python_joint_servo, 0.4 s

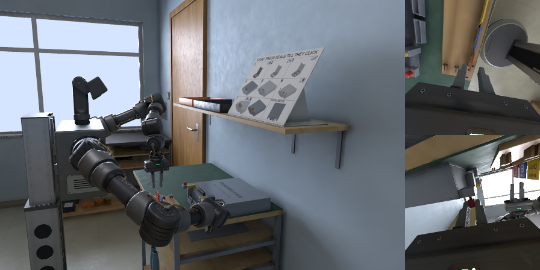R joints 49 58 -64 95 -24 41 52, 535 -211 871, 15 98 -14, -99 15 0, 14. L joints 114 0 -105 121 -64 12 -57, 370 10 893, 0 -1 -100, -100 -2 0, 26. Torso joints 636. Base. Camera 70 -1346 1381, 36 92 -17, 93 -37 1
right.servo_j([0.857, 1.004, -1.124, 1.654, -0.418, 0.724, 0.910])
right.gripper.move(0.014)
left.servo_j([1.991, -0.007, -1.840, 2.114, -1.119, 0.218, -1.001])
left.gripper.move(0.026)
torso.move(0.636)
base.move(0.000, 0.000, 0.000)

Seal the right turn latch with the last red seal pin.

right.servo_j([0.857, 1.007, -1.122, 1.660, -0.421, 0.717, 0.913])
right.gripper.move(0.004)
left.servo_j([1.992, -0.007, -1.839, 2.116, -1.119, 0.218, -0.999])
